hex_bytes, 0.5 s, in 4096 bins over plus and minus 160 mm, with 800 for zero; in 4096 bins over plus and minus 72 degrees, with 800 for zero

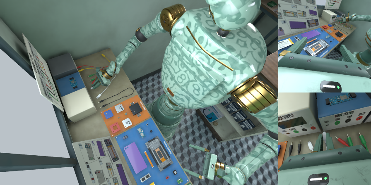R -256 918 486, -71 56 -42, -51 0 86, 12. L 309 785 22, -88 29 37, 38 -3 93, 110. Base. Camera 961, 6 90 44, 100 -7 0

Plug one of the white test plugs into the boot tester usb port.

84788185D7EE804808FF8800800800800800800000800800800
